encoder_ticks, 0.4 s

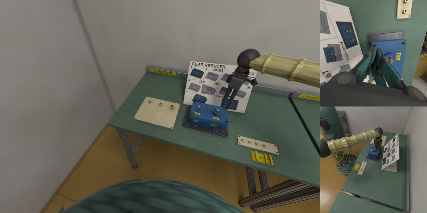R joints 106 48 73 101 99 83 167, 761 -234 170, 0 0 -100, -90 44 0, 4. Torso joints 677. Base. Camera 129 18 669, 68 16 -72, 24 -97 0
3251,2590,2874,3199,3177,2990,3951,4,677,0,0,2048

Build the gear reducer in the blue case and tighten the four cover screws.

3256,2592,2877,3202,3181,2995,3903,0,677,0,0,2048
